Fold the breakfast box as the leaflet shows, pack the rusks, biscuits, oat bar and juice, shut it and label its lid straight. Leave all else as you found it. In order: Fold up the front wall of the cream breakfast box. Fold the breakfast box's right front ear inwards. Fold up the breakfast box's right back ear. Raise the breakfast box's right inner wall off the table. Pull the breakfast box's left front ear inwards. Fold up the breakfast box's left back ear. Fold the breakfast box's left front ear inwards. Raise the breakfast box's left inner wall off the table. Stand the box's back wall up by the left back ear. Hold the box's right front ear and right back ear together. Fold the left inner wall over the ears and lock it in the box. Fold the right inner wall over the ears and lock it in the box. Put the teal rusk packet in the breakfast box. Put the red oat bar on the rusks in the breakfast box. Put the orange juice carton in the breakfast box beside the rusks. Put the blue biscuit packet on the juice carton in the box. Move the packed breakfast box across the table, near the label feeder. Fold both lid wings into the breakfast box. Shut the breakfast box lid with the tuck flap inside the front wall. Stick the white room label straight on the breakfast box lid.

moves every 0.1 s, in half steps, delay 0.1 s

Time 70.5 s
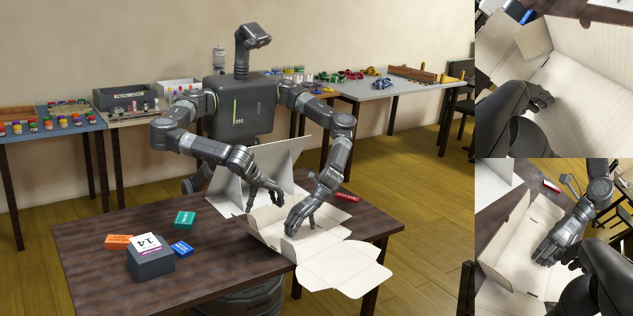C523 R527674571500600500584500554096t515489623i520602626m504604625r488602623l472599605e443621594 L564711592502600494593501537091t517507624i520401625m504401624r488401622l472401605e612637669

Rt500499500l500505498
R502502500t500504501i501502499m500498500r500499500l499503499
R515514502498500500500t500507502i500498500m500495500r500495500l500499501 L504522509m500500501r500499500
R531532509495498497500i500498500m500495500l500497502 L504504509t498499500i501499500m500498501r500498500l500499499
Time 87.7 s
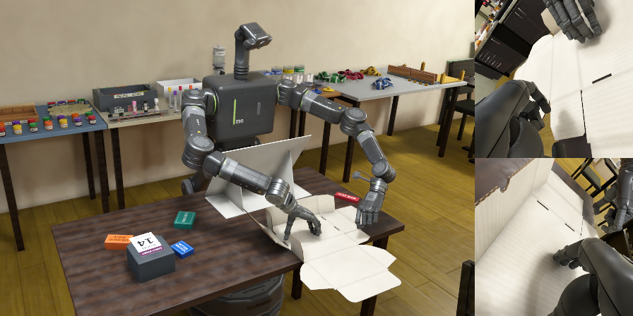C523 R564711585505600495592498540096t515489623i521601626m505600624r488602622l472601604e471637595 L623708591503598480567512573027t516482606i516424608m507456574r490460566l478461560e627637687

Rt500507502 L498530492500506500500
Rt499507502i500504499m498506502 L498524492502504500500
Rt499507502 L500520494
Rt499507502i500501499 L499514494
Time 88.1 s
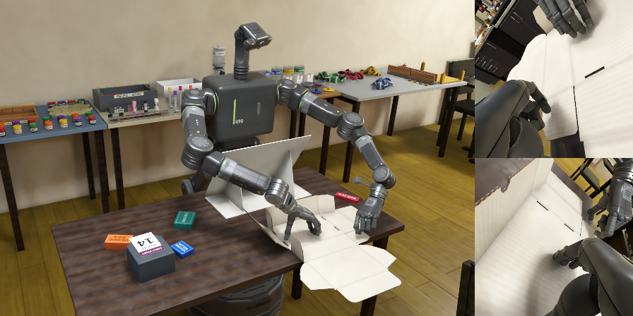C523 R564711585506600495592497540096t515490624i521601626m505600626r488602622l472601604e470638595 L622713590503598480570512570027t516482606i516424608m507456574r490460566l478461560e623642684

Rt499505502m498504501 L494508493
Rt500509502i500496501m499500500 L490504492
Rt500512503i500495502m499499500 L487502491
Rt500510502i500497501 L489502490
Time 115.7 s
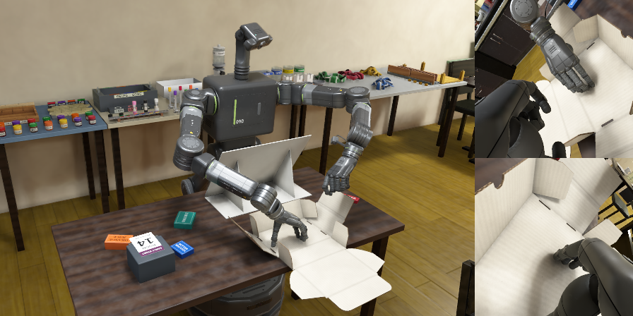C523 R550711575504600495588499547095t514493624i521602625m504603624r488602622l472601604e463638594 L594673589512598482582500557027t516482606i516424608m507456574r490460566l478461560e627613683

L534534423475502482500
L528566441480502486500
L520590458
L512598474495500497500
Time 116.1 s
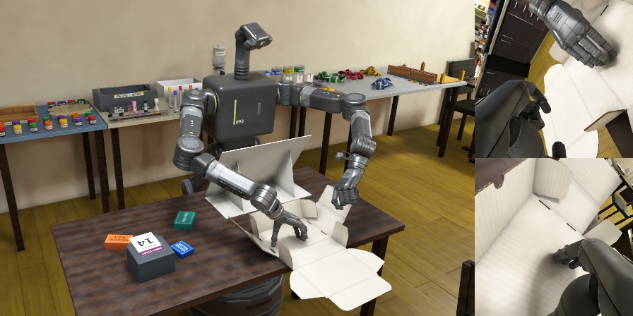C523 R550711575504600495588499547095t514493624i521602625m504604624r488602622l472601604e463638594 L601681575522592467583500556027t516482606i516424608m507456575r490460566l478461560e623618677

L504594484
L499580488e478546485
L491564488
L486548487
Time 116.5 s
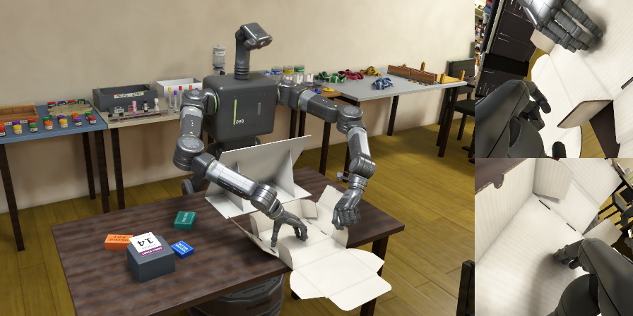C523 R550711575504600495588499547095t515493624i521602625m504604624r488602622l472601604e463638594 L602698572522591466583500556027t516482606i516424608m507456575r490460566l478461560e619630673

L487530491
L494512493
hold
hold
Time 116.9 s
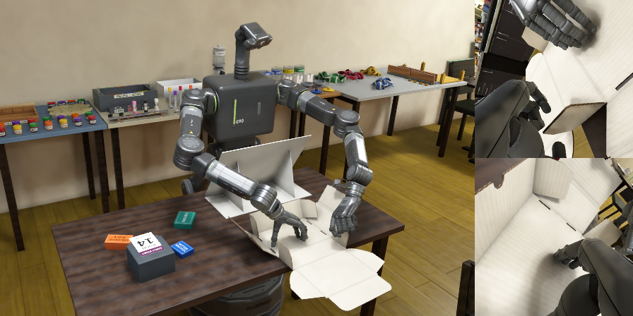C523 R550711575504600495588499547095t515493624i521602625m504604624r488602622l472601604e463638594 L601703571522591466583500556027t516482606i516424608m507456575r490460566l478461560e615634671

hold
Lt501495500i501505500
hold
Lt500496500i500505500
Li500505500
Lt500499500i501505500
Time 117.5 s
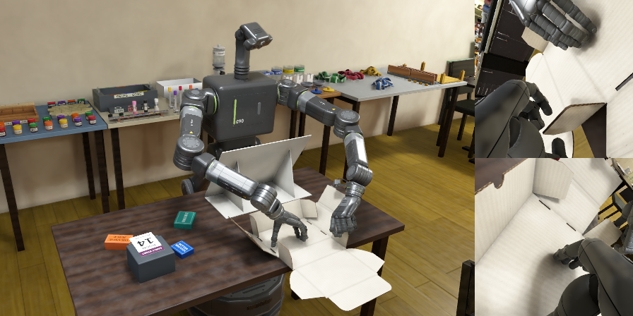C523 R550711575504600495588499547095t515493624i521602625m504604624r488602622l472601604e463638594 L601703571522591466583500556020t517478606i517429608m507456575r490460566l478461560e615634671

Lt500501500i501505500
Lt500504500i501505500
Li500505500
Li500505500
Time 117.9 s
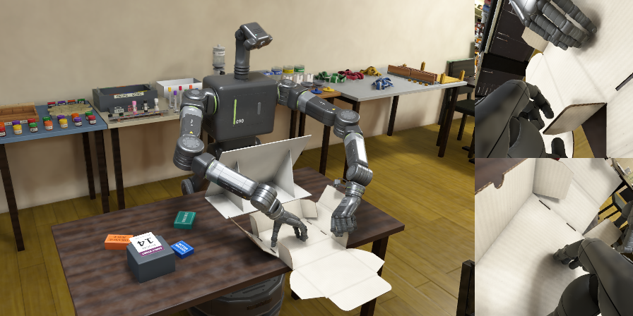C523 R550711575504600495588499547095t515493624i521602625m504604624r488602622l472601604e463638594 L601703571522591466583500556018t517478606i518435608m507456575r490460566l478461560e615634671

Li501505500
Li501505500
Li501505500
Li500505500
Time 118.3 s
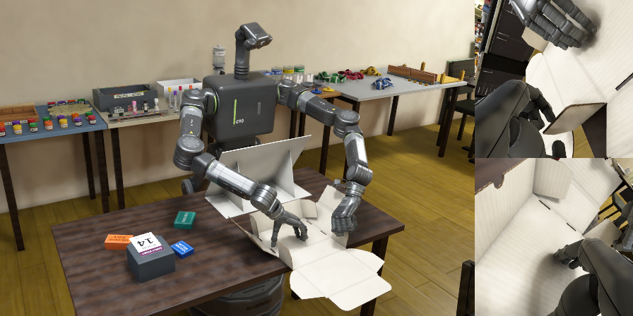C523 R550711575504600495588499547095t515493624i521602625m504604624r488602622l472601604e463638594 L601703571522591466583500556017t517481606i519441608m507456575r490460566l478461560e615634671

Li500505500
Lt500499500i500501499
Lt500493499i501505497m499500498r500500499l501500499
Lt500498500i500503500m499500500r501500500l501500500
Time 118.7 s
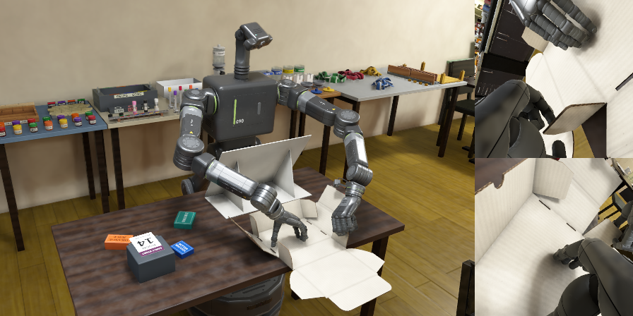C523 R550711575504600495588499547095t515493624i521602625m504604624r488602622l472601604e463638594 L601703571522591466583500556014t517480606i519446608m507456574r490460566l478461560e615634671

Lt501495500r500499500
Lt501495500m500500501r500500501
Lr499500500
Lt500495500
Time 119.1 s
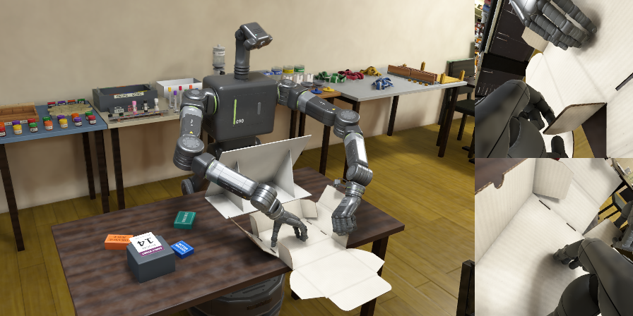C523 R550711575504600495588499547095t515493624i521602625m504604624r488602622l472601604e463638594 L601703571522591466583500556006t517474606i519449608m506456574r490460566l479461560e615634671

Lt500495500
Lt500495500
Lt500495500
L497500497t500495500
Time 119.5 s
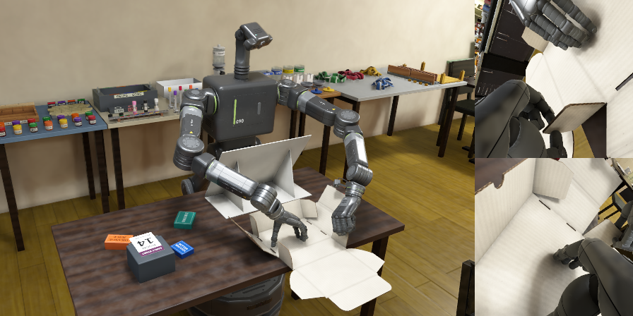C523 R550711575504600495588499547095t515493624i521602625m504604624r488602622l472601604e463638594 L601703571522591466583500556000t518467606i519449608m506456574r490460566l479461560e615634671

Lt500497500
L497502497t501493496i502508495m500500499r500500498l500500499
L497502497t502486491i504515489m500500497r501500497l500500497
L497502497t503481487i505519484l501500497
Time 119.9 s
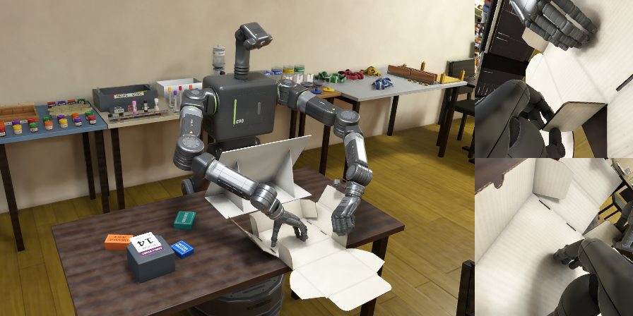C523 R550711575504600495588499547095t515493624i521602625m504604624r488602622l472601604e463638594 L600703571522591466583500556000t517464607i519449608m506456574r490460566l479461560e615634671

L497502497m500500497r500500497
Lt503480488i505519484m500500497r500500497l501499497
Lm500500497r500500497
L497502497m500500497r500500497l500500498
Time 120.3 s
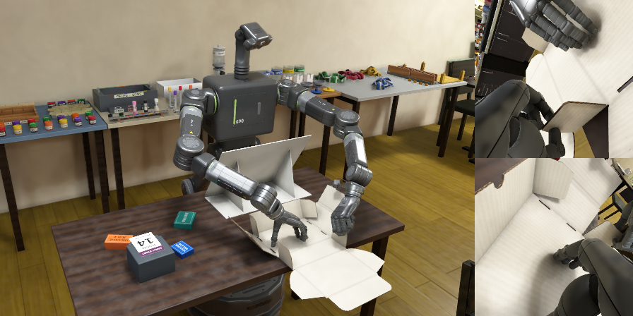C523 R550711575504600495588499547095t515493624i521602625m504604624r488602622l472601604e463638594 L600703570522591466583500556000t518463606i519450608m506456571r490460562l479461556e615635671

Lm500500497r500500497l500500498
hold
L497504497m500500497r500499498l500499498
hold
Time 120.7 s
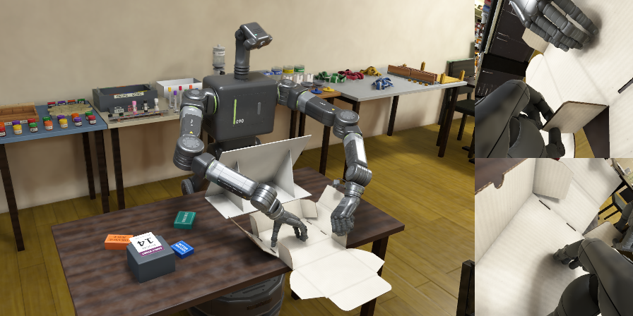C523 R550711575504600495588499547095t515493624i521602625m504604624r488602622l472601604e463638594 L600703570522591466583500556000t518463606i519450608m506455567r491460559l479460553e615635670

Lm500500497r499499498
L500504498
Lm500500498r499499499l500499499
L497504497
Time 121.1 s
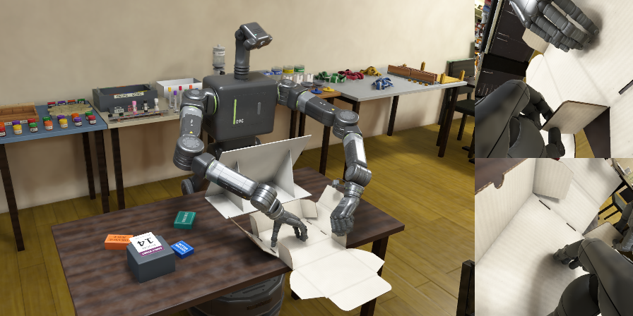C523 R550711575504600495588499547095t515493624i521602625m504604624r488602622l472601604e463638594 L599703570522591466583500556000t518463606i519449608m506455564r490459557l479459552e615635670

hold
Lr500498499
hold
hold
L495492512502500500500
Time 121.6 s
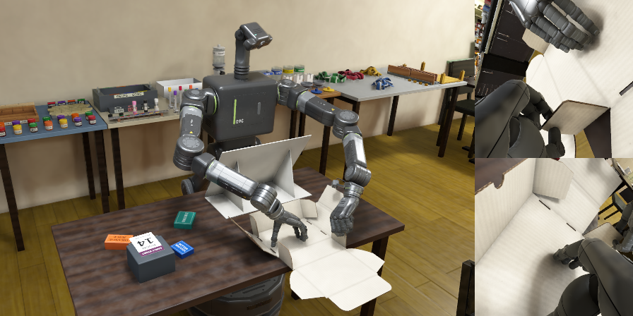C523 R550711575504600495588499547095t514493624i521602625m504604624r488602622l472601604e463638594 L599703570522591466583500556000t518463606i519449608m506455563r490457556l478459551e614635670

L488480526504500501500
L480472536505500503500
L473476542505500503500e531460525
L468482545505500503500e529460524
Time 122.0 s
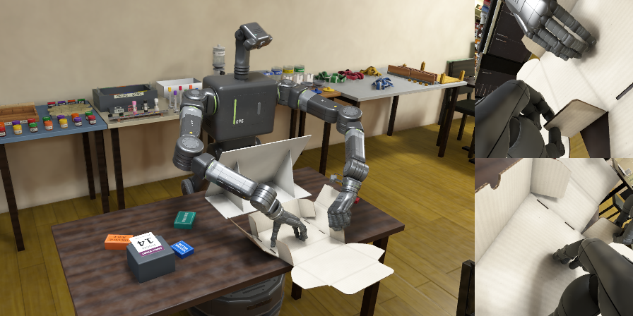C523 R550711575504600495588499548095t513492624i522602626m506603624r488602622l472601604e462638594 L597700575522592468583500556000t518463607i519449609m506455563r490457556l478459551e618631673

L466488546505498503500e524460521
L462498545505494505500e516460514
L461506541505490505500e508460506
L459516541507488504500
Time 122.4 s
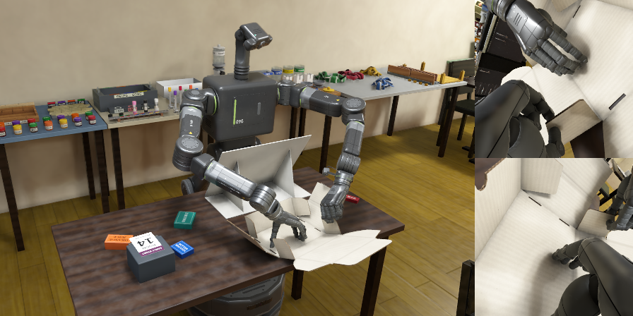C523 R549711575505600496588498548096t512490623i523601626m505603624r488602622l472601604e462639594 L591698583521593470581500558000t517463607i519449609m506455563r490457556l478459551e623623677

L461526541507488504500
L464536536507488504500
L469544533507490504500e494492491
L478550526e497514495
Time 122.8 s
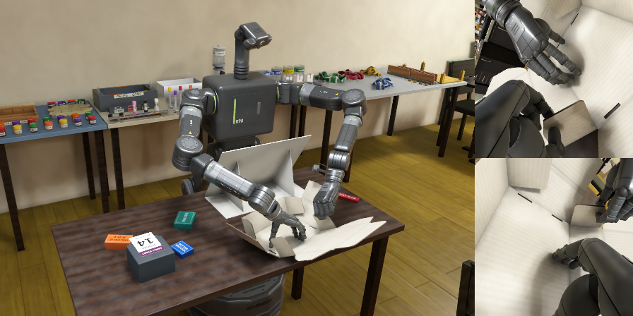C523 R549711575505600496588497548096t512488622i523601626m504603624r488602622l472601604e462639595 L585698589522594474575501566000t518463605i519449608m506455563r490457556l478459551e623615677

L485554522e502532501
L492556517e502538501
L496562516e503544503
L497562513e500536500
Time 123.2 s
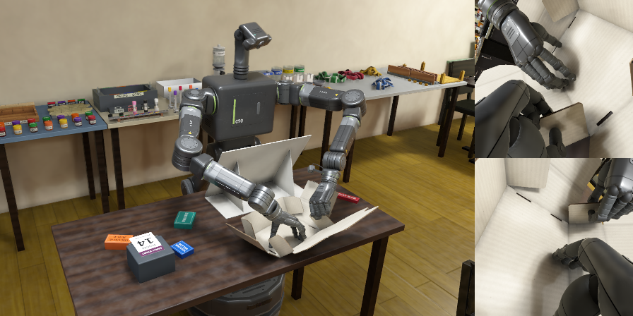C523 R549711576506600496588497548096t511488622i523601626m504603624r488602622l472601604e462639594 L583700591521594474574501567000t518465606i520450606m506454561r490457556l478459551e623616677

R497536497500502506500
R502504493500500500500 L504504493500500500500
hold
hold
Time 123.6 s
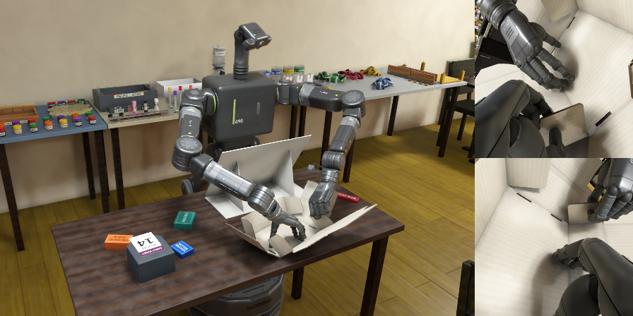C523 R549711575506600496587497549096t513488623i522601626m504603625r488602622l472601604e462640594 L583700591522595476574500567000t519465607i520451607m506455562r490457556l478459551e623617677

Rt501505502i499500500 Lt501478486i504517487
hold
hold
Rt500507502i500499500m500499500
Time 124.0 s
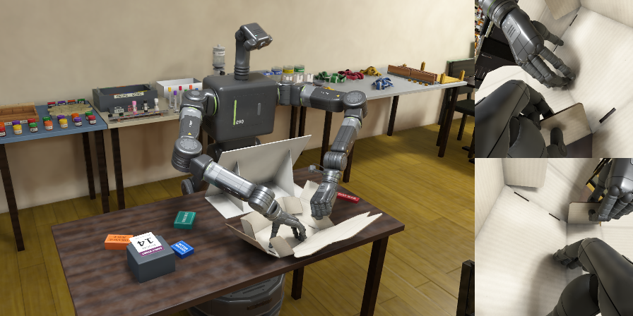C523 R549711575506600496587497549096t515488623i521601626m504602625r488602622l472601604e461639594 L584699591521594475574501567000t519465607i520451607m506455562r490457556l478459551e624617678

R502506501500504502500 L498508499500504500500
R504506499500510500500t500505502i500501500m500500501r499501500l500501500 L501508489500510500500
R505508497500514500500t501502500i500502499m500501500r499502500l500501499 L505506478500514500500e491520490
R507508496500518500500t501501500i500503499m500502500l500502499 L508506473498518500500e491528490
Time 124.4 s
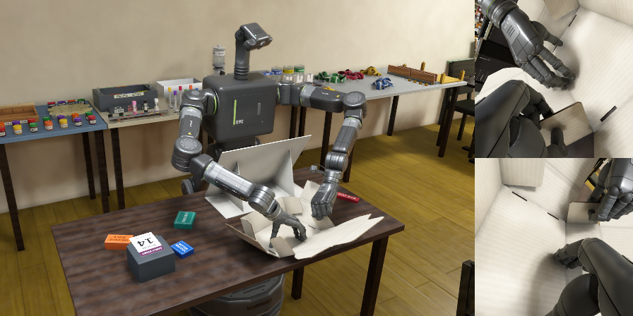C523 R549711574506600496589497545096t514488623i521602626m504602625r489602622l472601604e461639594 L584700589520595475576501565000t520465607i520451607m506455562r490457556l478459551e624617678

R507508496500518500500r498503500 L507506471498518499500e492538494
R508508498500518502500m500502500r497504500 L510506473498520499500t499477484e493548496
R507508496500518502500t503503502m500501500 L508504473498520500500e490546492
R508508498500518502500t504504502r496505499 L508504473498520500500
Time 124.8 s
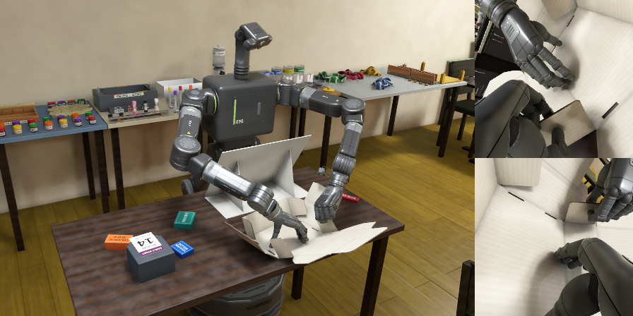C523 R550711573506600495593496536096t513487622i522604625m504604625r490602622l472603603e460638594 L587700584518595473583500556000t521466607i520451607m506455562r490457556l478459551e622623676

R506508499500518502500r496506499 L506504474498518500500
R506508499500518502500t505505501r495507499 L506504474498518499500
R505504503500514502500 L503504481498516500500
R500492515501502504500t507505501r495507498 L499504490
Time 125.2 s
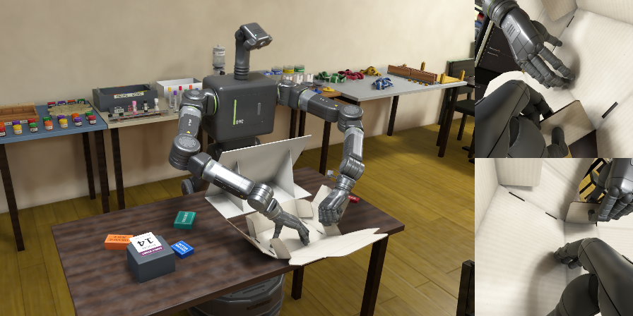C523 R551711572505600494597496525096t512488622i522604625m504605625r489603622l472603603e459637594 L589700579515595471589500546000t521466607i520451607m506455562r490457556l478459551e619630674

R494486526501488504500
R490486535501474504500t502502500r499502499e501490498
R490496535501470504500t500497500r502497501
R492508527501474504500t498497500r503496501
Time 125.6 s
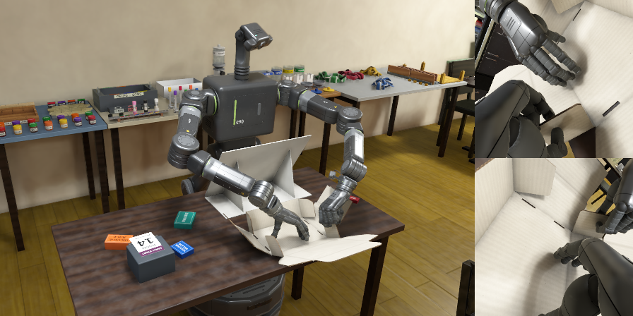C523 R550709577503600495594498535096t518493623i522604625m504605625r485609620l472603603e458635593 L589700578513595471590501544000t520465607i520451607m506455562r490457556l478459551e618631673

R496518517501484504500
R498526509t499499500
R497532505t499499500
R495542503
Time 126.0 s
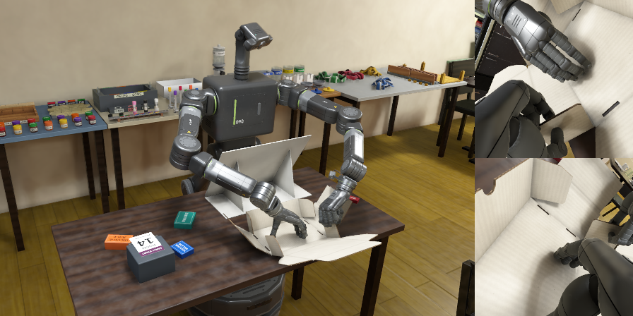C523 R550711579504600496590498544096t517489623i522604625m504603624r487605621l472603603e460637594 L589700578513595471590501544000t520465607i520451607m506455562r490457556l478459551e618631673

R495546503t498501500
Ri499500500m500503502
R490546502t497504501
Rm500505503
Rt497506502m500506503
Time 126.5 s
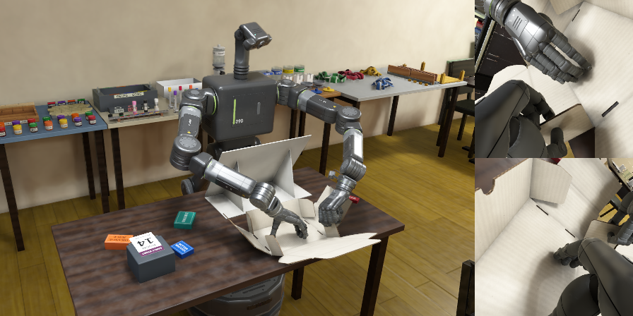C523 R551711580505600496590497543096t517486622i521603625m504601624r487605621l472603603e460638594 L589700578513595470590501544000t520465608i520451607m506455562r490457556l478459551e618632673

Rm500507503
Rt496507502
R492546502500498508500m500508502 L500504498498500500500
R493546504498498507500 L493506506497490497500
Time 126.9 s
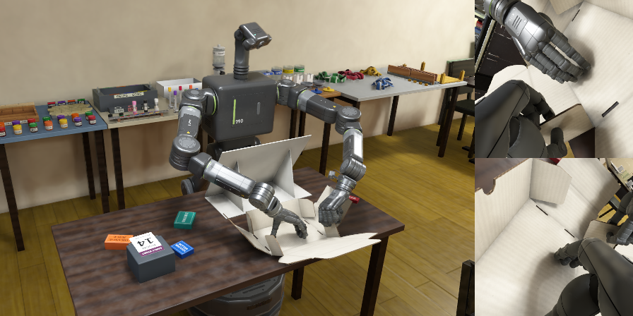C523 R550711579506600496590497543096t516487623i521604625m504602625r487605621l472603603e460638594 L589700578513595470590501544000t520465608i520451607m506455562r490457556l478459551e618632673

R493546504495498505500t496507502m500508502 L484508517495478495500
R491546504491498504500m500509501 L476512529498478499500
R491546504491498504500t495507502m500510501 L476516535500484502500
R493546506490498502500t495507502 L476520537503488503500e510466506
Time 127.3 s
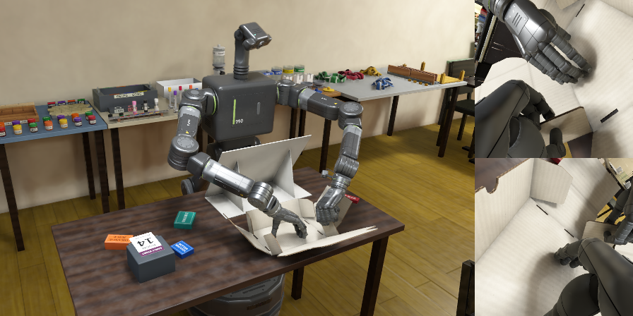C523 R550711580508599492590496543096t516488623i521604625m504603626r487605621l472603603e458638594 L587699581519593469585500553000t517465607i520451607m506455562r490457556l478459551e620627675

R493544504490498502500t496508502 L478524535505492503500e504470501
R492544502490498502500i501500500m501499501 L477530533507494502500
R492542500492498502500t498510503i501500500m502497501 L479534530507494504500
Rt499511503i502499501m502495502 L482536527
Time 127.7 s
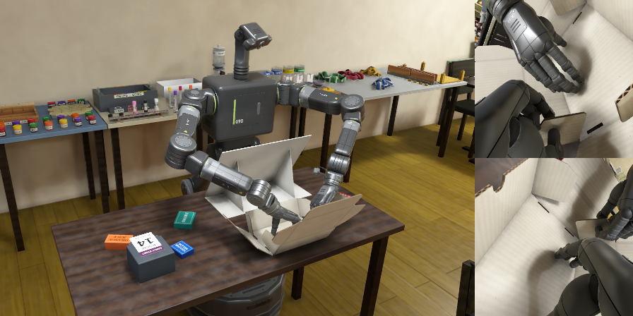C523 R550711580510598485590498543096t513487623i520605624m503614625r487605621l472603603e456637594 L583701587520594472581501559000t516464607i519451608m506455561r490457556l478459551e622620676

Ri502498501m502493502 L485536522505496503500e500504500
Rt501511503i503497501m502492502 L491532515e500514502
Rt502507502i502499500m501491500 L492534510e500522502
Rt502510503i501497501m501490501 Lt506479486i505518483
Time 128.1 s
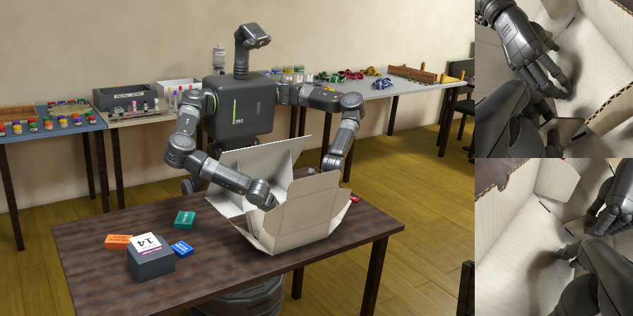C523 R550711580511598483590498543096t512487622i520605624m503614625r487605621l472603603e456637594 L580703592520594473579501561000t515464607i519451609m507454560r490457556l478459551e622618676

Rt502515504i501495502m501489501 L499530502
Rt502522505i501492502m501490501
Rt502523505
Rt503524505i502490503m501491502
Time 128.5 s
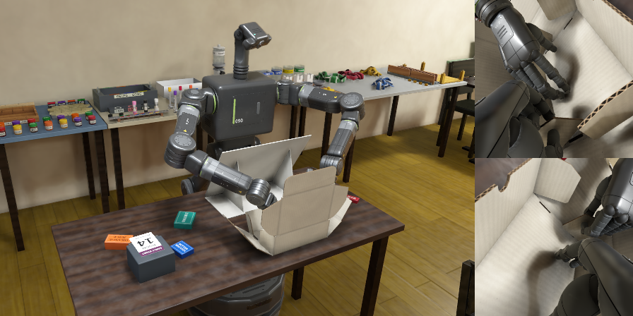C523 R550711580511598483590498543096t512487622i519605624m503609624r487605621l472603603e456637594 L579704592520594473579501561000t515465607i519451608m507454560r490457556l478459551e622619676

Rt503521505i502490503m501493502
R494532500t503519505i502491503 L502526501
R494514500t502511503i502495501m501495501
R492490500t502502501i502499500m501497501r500501500l500501499e493482496
